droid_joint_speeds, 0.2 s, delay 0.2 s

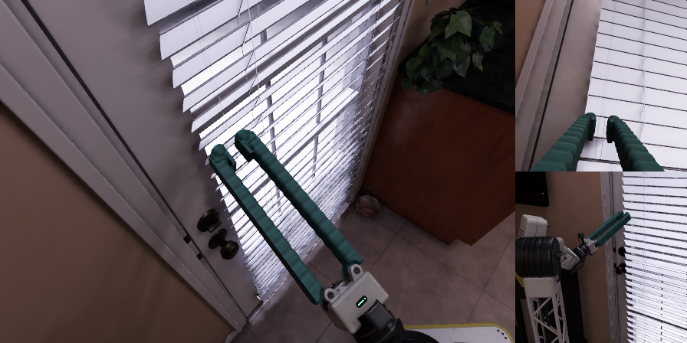R joints -78 -9 128 44 -63 -40, 453 633 1259, 75 57 33, 60 -80 0, 21. Torso joints 9. Camera 137 563 1630, 59 7 -80, -2 -99 -10

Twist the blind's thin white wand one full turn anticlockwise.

[-0.01, -0.02, -0.01, 0.03, 0.04, -0.04, 0.96, 0.000]
